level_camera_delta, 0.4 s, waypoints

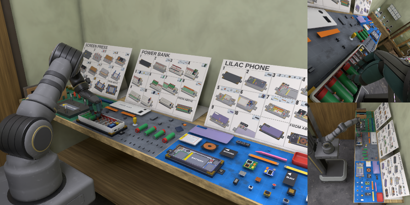R -263 450 999, 1 100 1, 83 0 -56, 13, tips 13 25 105, 18 51 105, 3 50 106. Base. Camera 494, -1 37 93, 100 2 0

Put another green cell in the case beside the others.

R500497501500499500503t500498500i500502500m500502500 B500500500
